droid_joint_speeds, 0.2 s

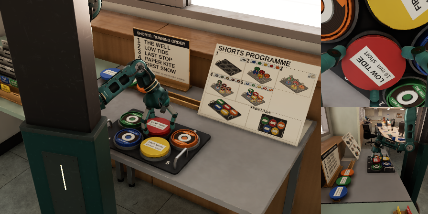R joints 32 -17 123 -32 -83 -127, 248 -176 46, 0 0 -100, -3 100 0, 99, tips 0 -59 152, 49 28 152, -50 29 152. Torso joints 718. Base. Camera -1024 -560 954, 81 24 -53, 26 -96 -2

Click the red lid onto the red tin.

[0.00, 0.00, -0.18, -0.01, 0.16, 0.10, 0.43, 0.000, 0.000, 0.000, 0.000, 0.000, 0.000, -0.003, -0.009, 0.004, 0.000, 0.000, 0.000, 0.00]
